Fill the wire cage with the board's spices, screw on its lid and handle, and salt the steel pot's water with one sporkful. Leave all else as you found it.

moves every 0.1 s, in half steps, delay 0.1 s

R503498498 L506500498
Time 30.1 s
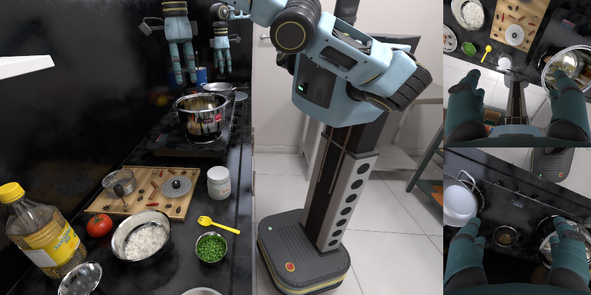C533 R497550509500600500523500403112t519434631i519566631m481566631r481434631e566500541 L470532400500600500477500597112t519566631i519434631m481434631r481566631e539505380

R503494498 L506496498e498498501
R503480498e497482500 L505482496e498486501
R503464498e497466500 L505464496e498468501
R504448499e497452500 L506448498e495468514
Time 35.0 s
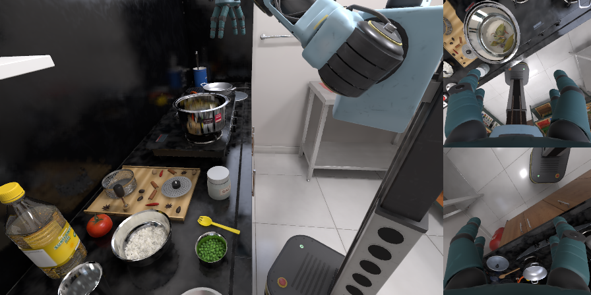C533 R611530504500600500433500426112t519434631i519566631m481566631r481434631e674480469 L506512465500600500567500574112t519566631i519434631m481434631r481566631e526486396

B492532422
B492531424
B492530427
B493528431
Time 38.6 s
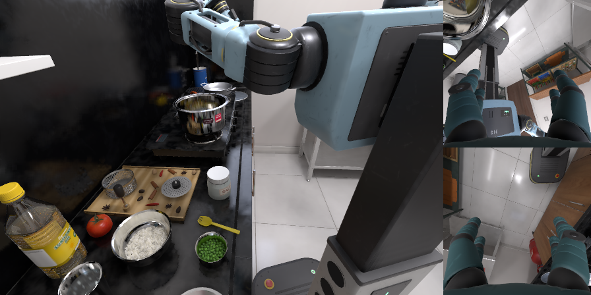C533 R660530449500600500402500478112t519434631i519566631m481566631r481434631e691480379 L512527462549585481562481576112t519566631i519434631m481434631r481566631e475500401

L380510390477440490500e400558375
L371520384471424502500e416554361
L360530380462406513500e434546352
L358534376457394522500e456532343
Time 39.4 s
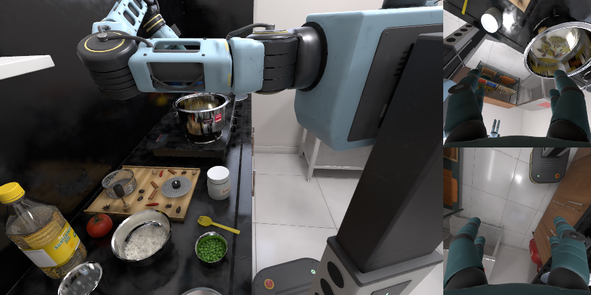C533 R660530449500600500402500478112t519434631i519566631m481566631r481434631e691480379 L466535419545589508455514588112t519566631i519434631m481434631r481566631e450516348

L428504377467404532500e532478382
L428506387468402534500e536474398
L426508401470404533500e534478422
L428510414473412530500e528486444
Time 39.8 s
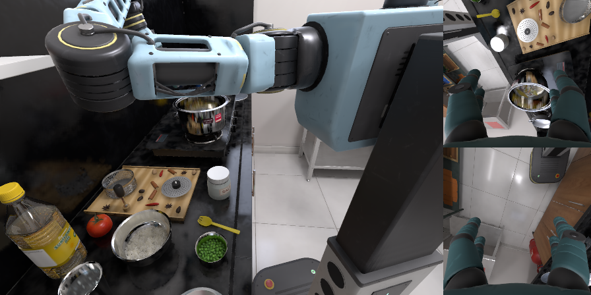C533 R660530449500600500402500478112t519434631i519566631m481566631r481434631e691480379 L451537397520598510410514540112t519566631i519434631m481434631r481566631e455513325

L437508429476426525500
L451506444483442520500
L467502462488460514500
L483500478493478508500
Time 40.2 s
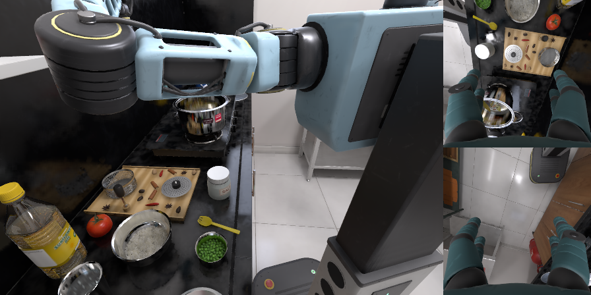C533 R660530449500600500402500478112t519434631i519566631m481566631r481434631e691480379 L440538384502600501400502495112t519566631i519434631m481434631r481566631e460510316

hold
hold
hold
L500500500
R502508499e500506500 L500508500e500510500
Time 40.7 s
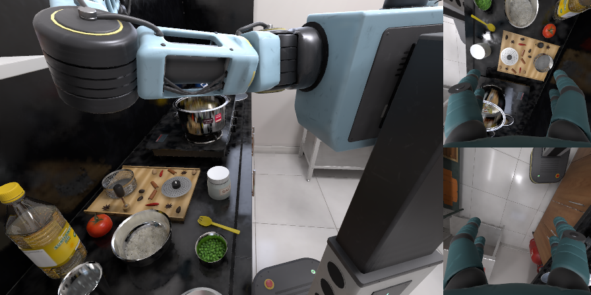C533 R660530449500600500402500478112t519434631i519566631m481566631r481434631e691480379 L439538382500600499401500489112t519566631i519434631m481434631r481566631e461510315

R502522499e500522500 L502522499e500526500
R502540499e500538500 L502540499e500542497
R500556497e502550499 L500554497e502548496
R500558497e502552499 L500558497e504550495
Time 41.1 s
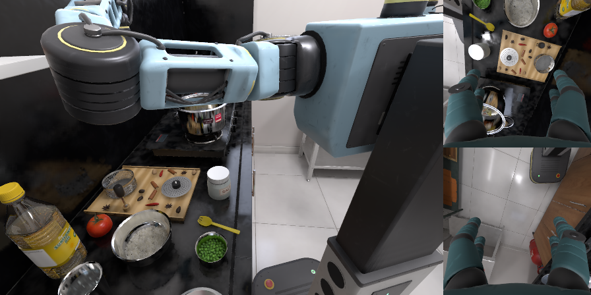C533 R660535449500600500402500478112t519434631i519566631m481566631r481434631e691484379 L438544382500600499401500489112t519566631i519434631m481434631r481566631e461513315

R502554499e500550500 L502554499e502550496
R502550499e500550500 L502550499e502550499
R502548499e500550500 L502548499e500550500
R500542497e500548500 L500542497e498550501
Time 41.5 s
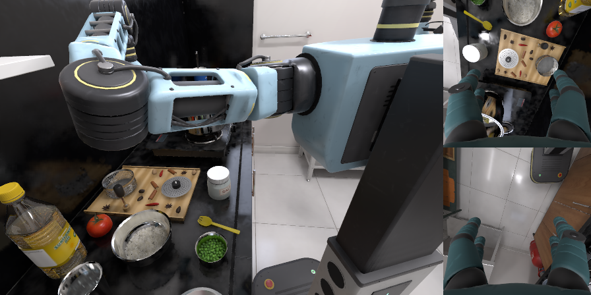C533 R660546449500600500402500478112t519434631i519566631m481566631r481434631e691493379 L438554382500600499401500489112t519566631i519434631m481434631r481566631e461522314

R500528497e497538500 L500526497e498542504
hold
R502502499 L502502499
hold
